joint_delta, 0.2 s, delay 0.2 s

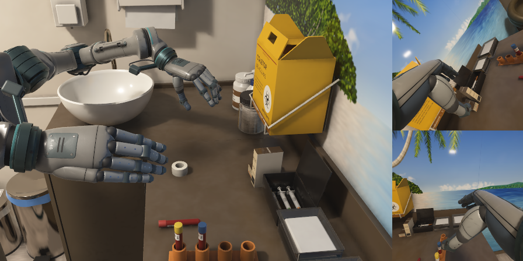R joints 146 75 49 136 47 37 -89, 506 -85 340, 33 68 -66, 93 -10 36, 93, tips 15 -10 122, 21 103 119, 4 105 123, -13 105 119, -28 101 98. L joints 136 108 58 130 -89 -56 20, 504 325 246, 42 -3 -91, -85 35 -40, 76, tips 15 -2 122, 21 -93 122, 4 -93 123, -12 -94 120, -28 -93 103. Torso joints 783. Camera 734 -501 644, -24 84 -49, 96 28 0

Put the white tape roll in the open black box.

L458539464513536503270501t500500500i500500500m500500500r500501500l500500500
